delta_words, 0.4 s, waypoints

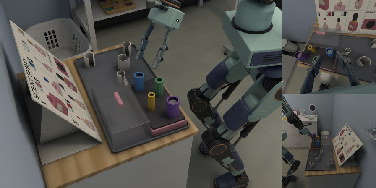R 5 653 849, -40 81 -44, -75 -1 67, 60. Camera 803, -2 69 72, 100 3 0

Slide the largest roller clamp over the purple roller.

R left 76 down 16 away 110 tipnear 1 cw 16 tipleft 1
